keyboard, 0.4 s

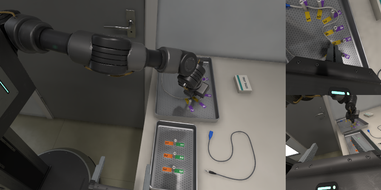R -49 570 204, 14 27 95, 99 6 -16, 110. L 218 740 584, 27 90 35, 79 0 -62, 3. Camera 773, 0 79 61, 100 0 0

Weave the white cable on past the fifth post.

L> d28 r22 s2 i3 e1 l2 z3
